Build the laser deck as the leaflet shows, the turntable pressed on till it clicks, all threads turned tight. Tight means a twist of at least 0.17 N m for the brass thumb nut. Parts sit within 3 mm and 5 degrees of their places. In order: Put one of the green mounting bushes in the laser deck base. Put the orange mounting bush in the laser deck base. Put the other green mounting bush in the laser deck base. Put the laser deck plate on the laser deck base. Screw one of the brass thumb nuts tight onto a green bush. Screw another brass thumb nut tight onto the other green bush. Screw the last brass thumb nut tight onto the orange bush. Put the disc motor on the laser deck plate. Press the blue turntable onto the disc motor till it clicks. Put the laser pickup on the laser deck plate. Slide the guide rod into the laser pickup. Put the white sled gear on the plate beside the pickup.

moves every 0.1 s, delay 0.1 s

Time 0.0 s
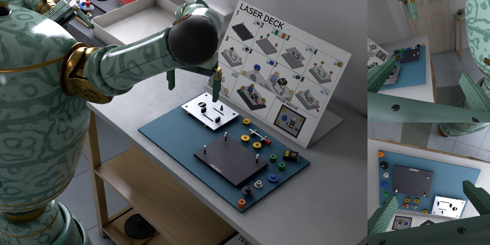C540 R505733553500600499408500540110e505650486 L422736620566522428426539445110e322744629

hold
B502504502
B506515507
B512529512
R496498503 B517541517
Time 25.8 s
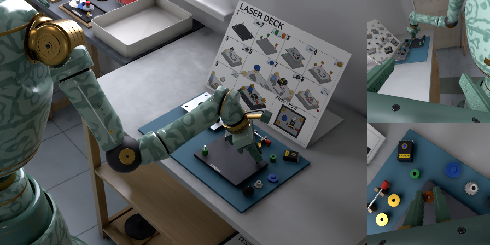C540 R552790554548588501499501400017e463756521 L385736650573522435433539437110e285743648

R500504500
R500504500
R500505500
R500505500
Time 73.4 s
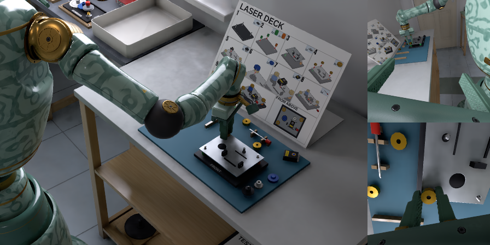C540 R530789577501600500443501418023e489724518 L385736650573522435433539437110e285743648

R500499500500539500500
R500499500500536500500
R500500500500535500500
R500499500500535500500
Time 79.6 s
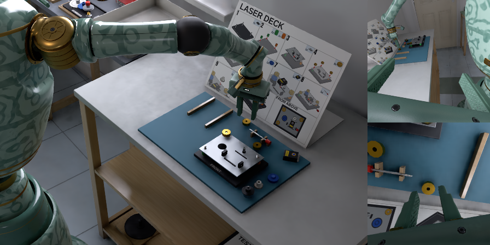C540 R546792598499600501409499542033e504694559 L385736650573522436433539437110e285744648

R500512500e499503513
R500509500e498498515
R500506500e498497514
R500504500e498497512
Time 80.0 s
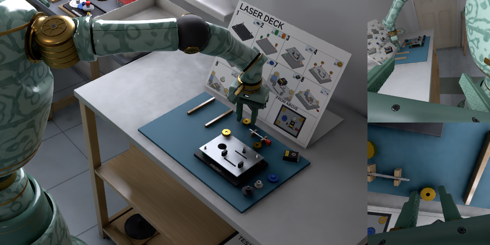C540 R546796599499600501409499542033e503694564 L385736650573522435433539437110e285743648

Re499498506
hold
R500500499
R500500500500500499467
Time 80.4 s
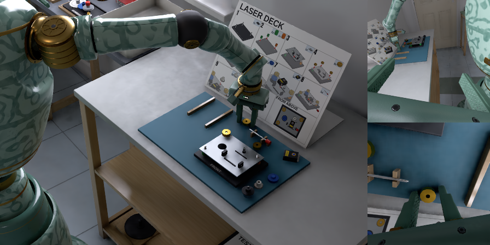C540 R546798599499600501409499542033e503694567 L385736650573522435433539437110e285743648

hold
hold
hold
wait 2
R500486499
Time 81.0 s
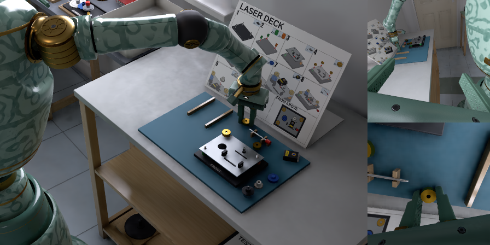C540 R546798599500600501409500542024e503694567 L385736650573522435433539437110e285743648

R499472497500499500500
R494465492500491500500
R489467485500481501500
R482478478500470501500e497483461
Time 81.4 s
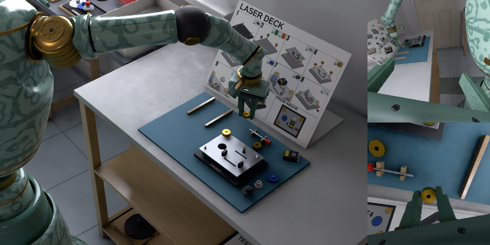C540 R545788597501600501407500537024e503686560 L385736650573522435433539437110e285743648

R477491472499463500500e495483467
R473497469499458500500e493481472
R471499467499453500500e491477477
R470500465499451500500e490476481
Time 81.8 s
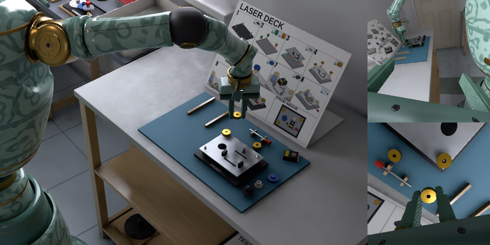C540 R536782587500600502401500484024e501678544 L385736650573522435433539437110e285743648

R470500464499451500500e490479483
R470499465499451500500e489480483
R470499465499450500500e488481482
R475502470500458500500e491488486
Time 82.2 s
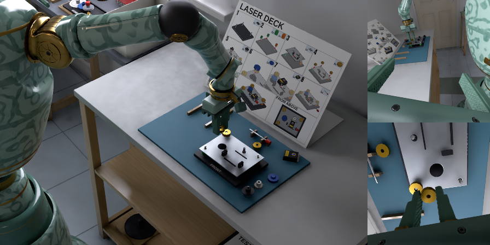C540 R523782572500600501439501421024e497669536 L385736650573522435433539437110e285743648

R482506479500471500500e495496491
R490507489499484500500
R496504496499493500500
R499501499
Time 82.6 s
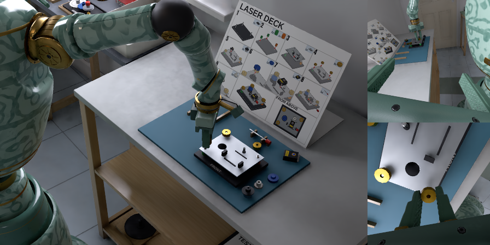C540 R514784563500600501482501402024e494666532 L385736650573522435433539437110e285743648

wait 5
R500500500
hold
hold
R499499500
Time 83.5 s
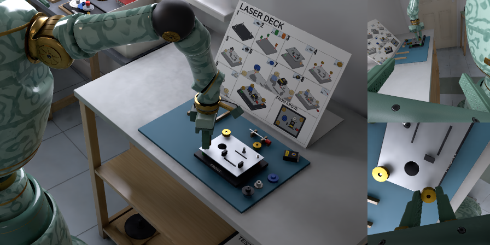C540 R514785563500600501483501401024e495666532 L385736650573522436433539437110e285743648

R497499502
R496499503500500501500
R498500502
R499501501
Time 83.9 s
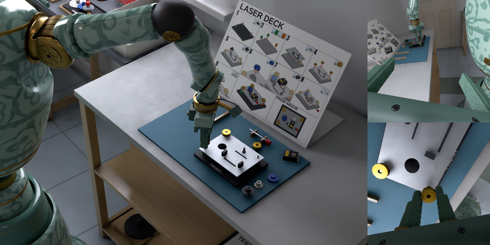C540 R513785563499600501483501401024e495666532 L385736650573522435433539437110e285743648

hold
R500500500
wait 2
R500500500
R500502499
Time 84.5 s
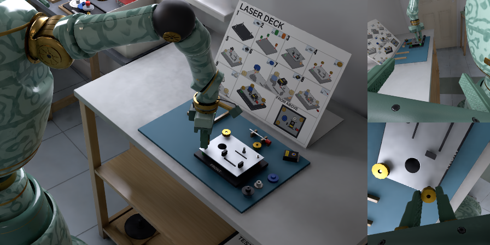C540 R513785564499600501483501401024e495667532 L385736650573522435433539437110e285743648

R500503499
R500504500
R500504500
R500504500
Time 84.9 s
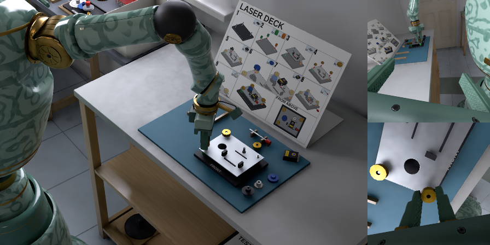C540 R513787564499600501483501401024e495668533 L385736650573522436433539437110e285743648

R499504500
R500505500
R500503500
R500500500
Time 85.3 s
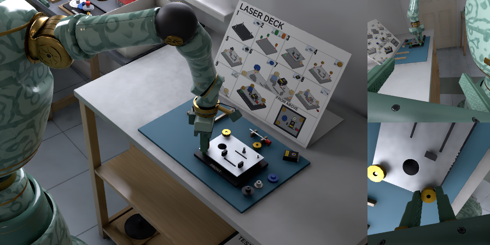C540 R513788564499600501483501401024e496669533 L384736650573522435433539437110e285743648

hold
hold
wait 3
R500500500500525500500
R500500500500550500500
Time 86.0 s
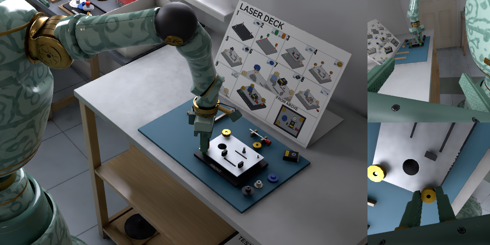C540 R513788564499600501483501401024e496669533 L385736650573522435433539437110e285743648

R500499500500558500500
R500499500500558500500e501492516
R500499500500559501500
R500499500500559501500e501492520
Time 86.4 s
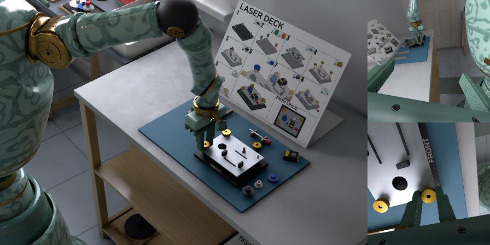C540 R513788564499600501417500445024e497667538 L385736650573522436433539437110e285743648

R500499500500558500500
R500499500499558501500
R499499500499559501500
R499499500500558501500
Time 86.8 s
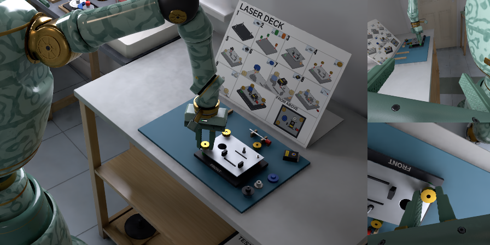C540 R513789563499600501409498542024e497664550 L385736650573522436433539437110e285743648

R499499501500558501500e500499508
R499499501500558501500e500500503
R499499501500558500500e500500498
R499499501500559500500e500500498
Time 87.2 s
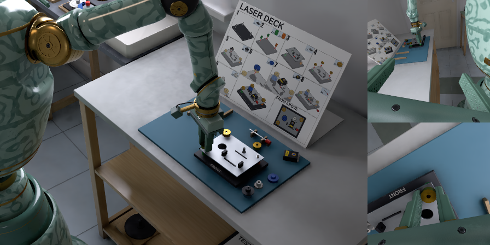C540 R514789563499600501464499593024e497664552 L385736650573522435433539437110e285743648

R499499501500558501500e500500498
R499499501500558501500e500500500
R499499502500558500500e500500499
R499499502500557500500e500500498
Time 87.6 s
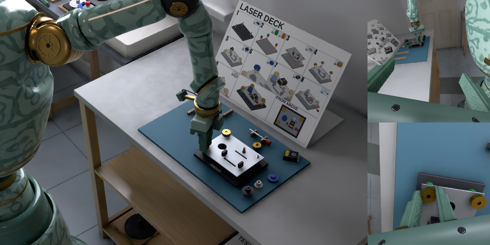C540 R514789563499600501551500586024e497664552 L385736650573522435433539437110e285743648

R499499502501558501500e500500498
R499499502501559501500e500500500
R499499502500558501500
R499499503500558501500
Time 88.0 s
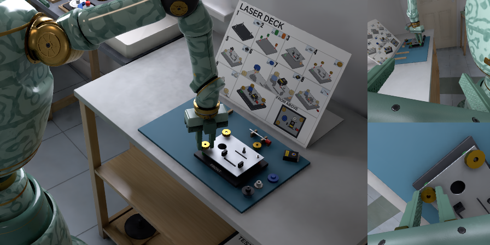C540 R513789563499600501599501514024e497663553 L385736650573522435433539437110e285743648

R499499503500558501500e500500507
R500499503501550500510
R500499503501509500500
R500499502501465500500
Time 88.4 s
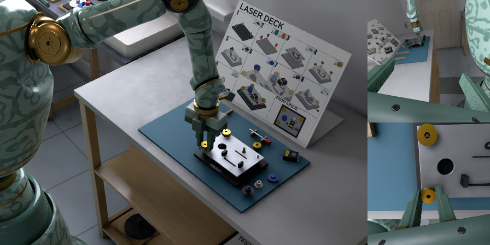C540 R513789563499600501576501435033e497663556 L385736650573522436433539437110e284743648

R500500499500445500500
R499500498500440500500
R500500499500441500500
R500500499500442500500
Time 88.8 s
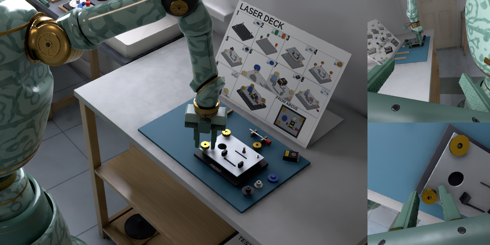C540 R513789564499600501600501499034e497664552 L385736650573522436433539437110e284743648

R500500499501442500500
R500500499501442500500
R500499499500442499500
R500499499500442499500
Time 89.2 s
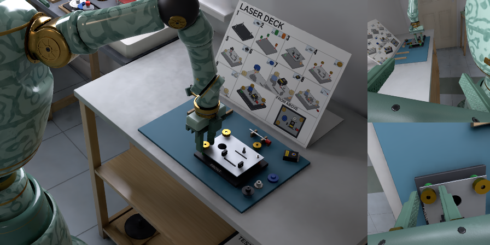C540 R513789563499600501554500584034e497666540 L385736650573522435433539437110e285743648

R499500500500442500500
R499500500500442500500
R500500499500442500500
R499500499500442500500
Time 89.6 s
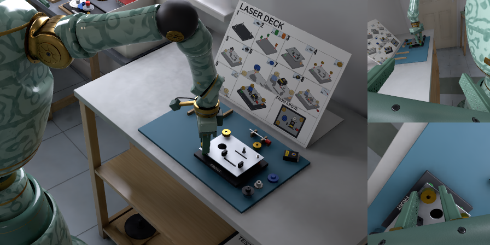C540 R513789564499600501479499598034e496669534 L385736650573522435433539437110e285743648

R500500499500441500500
R500499500500441500500
R500499500501442500500
R499500499501441500500
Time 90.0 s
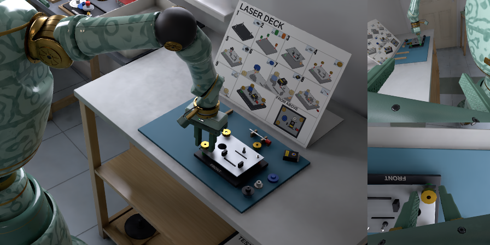C540 R513789563499600501411498545034e496671530 L385736650573522435433539437110e285743648

R500500499500441500500
R500500500500442500500
R500500500501442499500
R500499500501442499500
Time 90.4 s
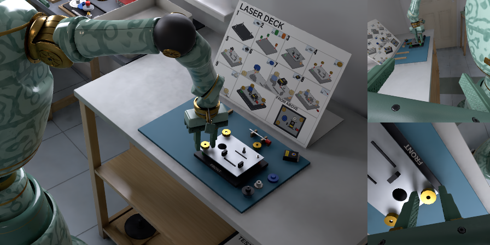C540 R513789563498600501409499458034e495673527 L385736650573522435433539437110e285743648

R500499499500442500500
R499500499500441500500
R500500500501441500500
R500500500501442500500
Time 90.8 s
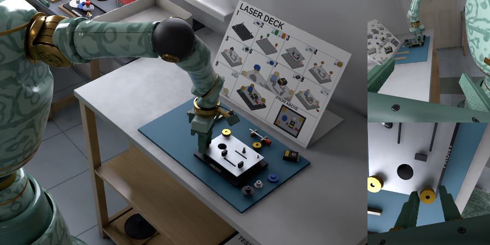C540 R513789563498600501476501403034e495675524 L385736650573522435433539437110e285743648

R499500500501441499500
R499499500500445499500
R500499499500466500500
hold
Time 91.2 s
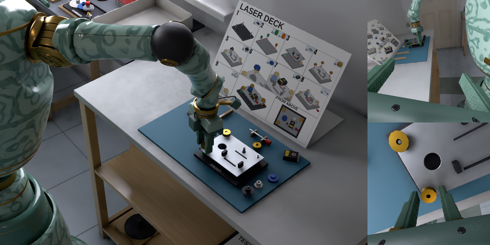C540 R513789564499600501563501423034e494676523 L385736650573522435433539437110e285743648

R500500500500499500500
hold
R500499500500504500466e499502497
R500499500500525500500
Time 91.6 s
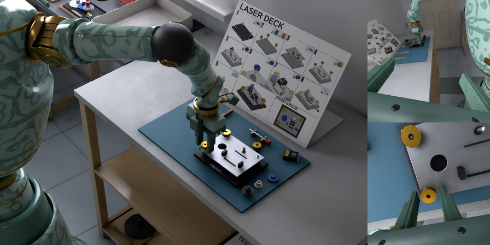C540 R513789563499600501566502425034e494676523 L385736650573522435433539437110e285743648

R500500499500547500500
R500500499500557500500
R500500499499558500500
R500500499499559500500
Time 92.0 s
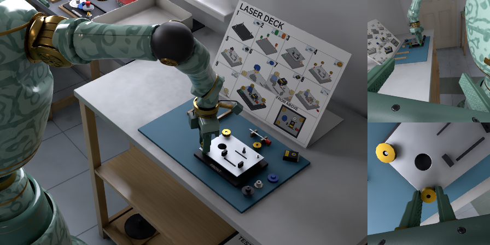C540 R513789564499600502514502401024e494675523 L384736650573522436433539437110e285743648

R500500499499559500500
R500500499499559501500e501498503
R500500498499559501500
R500500498499559501500
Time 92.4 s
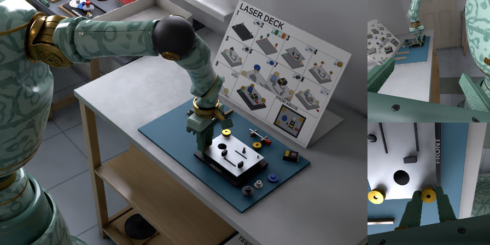C540 R513789564499600502431501427024e495674526 L385736650573522436433539437110e285743648

R500500498499559501500
R500500498499559501500
R499499498499559501500
R499499498499558501500
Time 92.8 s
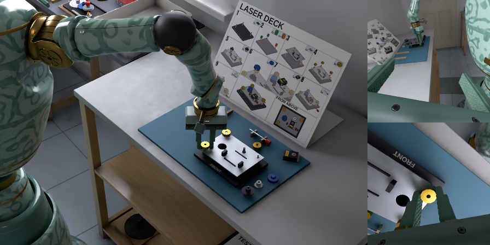C540 R513789564499600502400499509024e496672529 L385736650573522435433539437110e285743648

R499499498499559501500
R499499498499559501500e501497507
R498499499500559501500
R498499499500558501500
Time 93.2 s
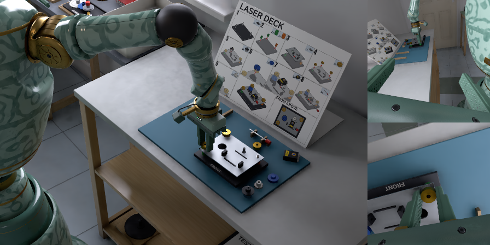C540 R514789564499600501455499589024e496669533 L385736650573522435433539437110e285743648

R498499499500558501500
R498499500500559501500
R498499500500558501500
R498499501500559501500
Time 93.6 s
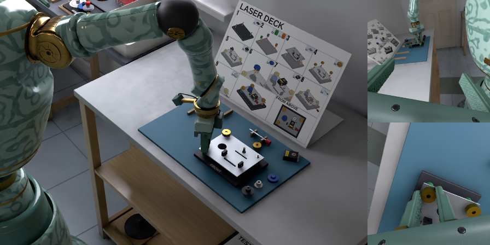C540 R514789563499600501530499596024e497668538 L385736650573522435433539437110e285743648

R498499501500559501500
R499499501500559500500
R499499502500559500500
R499499502500558501500
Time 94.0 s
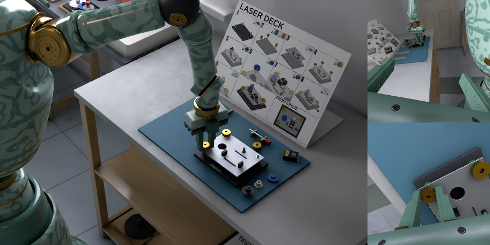C540 R513789563499600501593501536024e497665546 L385736650573522435433539437110e285743648

R499499503500558501500
R499499503500559501500
R500499503500550500510
R500499503501509500509
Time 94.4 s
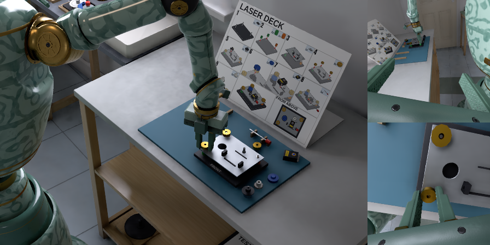C540 R513789563499600501586502450024e497664554 L385736650573522435433539437110e285743648

R500499502501465500500
R500500499500445500500
R500500499500442500500
R500500499500441500500
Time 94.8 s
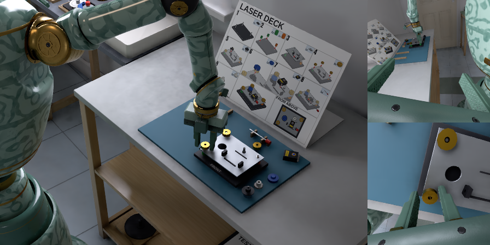C540 R513789564499600501597502476033e497664552 L384736650573522436433539437110e284743648

R500499499501441499500
R500499499501442499500
R500500499500442500500
R499500499500442500500
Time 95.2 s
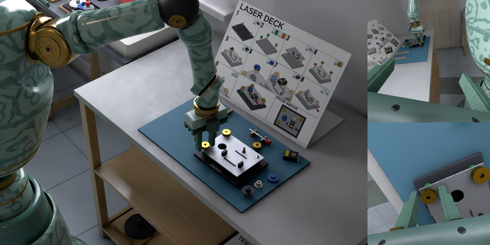C540 R513789563499600502579500561033e497666543 L385736650573522435433539437110e285743648

R500500500500442500500
R500500500500441500500
R500499499500442500500
R499499499500442499500
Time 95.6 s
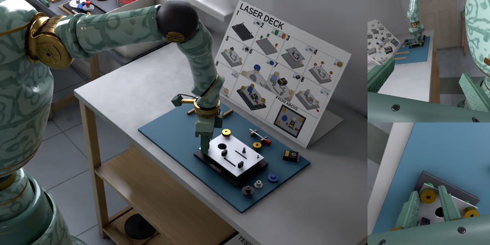C540 R513789564498600501501499600033e496669534 L385736650573522435433539437110e285743648

R499500499501441500500
R500500499500441500500
R500500500500442500500
R499500500500442500500
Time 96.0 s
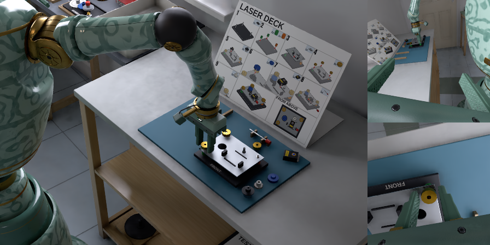C540 R513789563499600501423498564033e496671530 L385736650573522435433539437110e285743648

R500499500501441500500
R500499500501442500500
R500500499500442499500
R500500499500442499500
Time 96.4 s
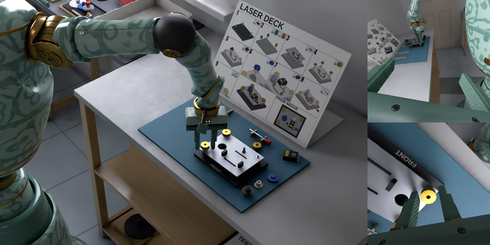C540 R513789563498600501402499480033e495673527 L385736650573522435433539437110e285743648

R500500500501441500500
R499500500501441500500
R499499500500441500500
R500499499500442500500
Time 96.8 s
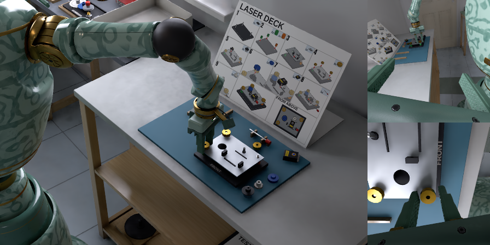C540 R513789564499600502455501411033e495675525 L385736650573522435433539437110e285743648

R500500499501441500500
R500500500501441500500
R500500500501446499500
R500500500500466499500
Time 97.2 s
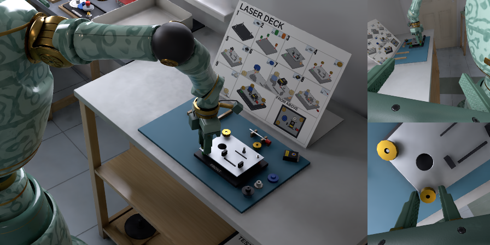C540 R513789563498600501541502409033e494676523 L385736650573522435433539437110e285743648

R499499499500488500500
hold
hold
R500500500500524500467
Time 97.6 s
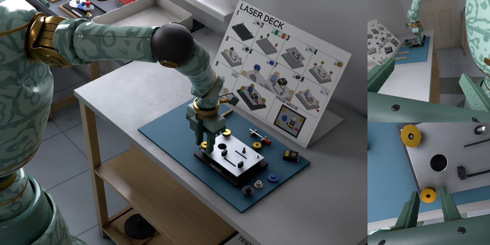C540 R513789563499600501566502425033e494676522 L385736650573522435433539437110e285743648

R500500500499549500500e501500502
R500500500499557500500
R501500500499557500500
R501499499499558500500
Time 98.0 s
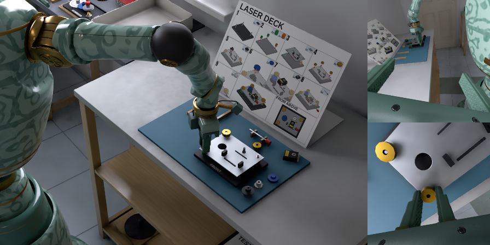C540 R513789564499600501515502401022e495676523 L384736650573522436433539437110e285743648

R501499499499557500500
R501499498499557500500
R501499498499557500500
R501499498499557501500e501499504
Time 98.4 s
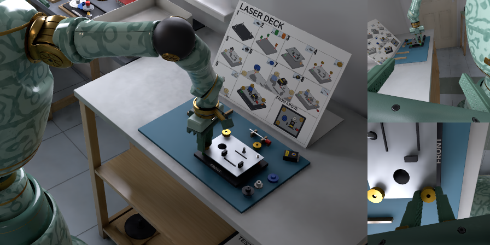C540 R513789564499600502434501425022e495674526 L384736650573522436433539437110e284743648

R500499498499558501500
R500499497499558501500
R499499497499557501500
R499499497499558501500
